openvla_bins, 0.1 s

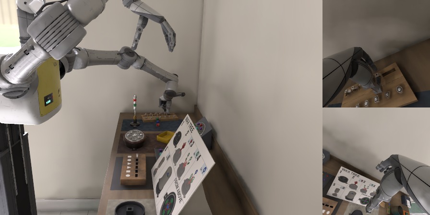R -29 -203 983, -3 95 31, 100 4 -5, 104, tips 9 -10 133, 25 112 135, 7 113 135, -11 113 131. L 30 31 1965, -5 91 41, 33 40 -86, 9, tips 17 -33 122, 18 -69 124, 7 -47 80, -11 -43 71. Base. Camera 1468, 2 -95 -31

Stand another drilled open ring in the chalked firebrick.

128 128 128 128 128 128 255 128 128 128 128 128 128 128 128 128 128 128 128 128 128 128 128 128 128 4 128 126 128 128 129 128 128 128 128 128 128 128 128 128 128
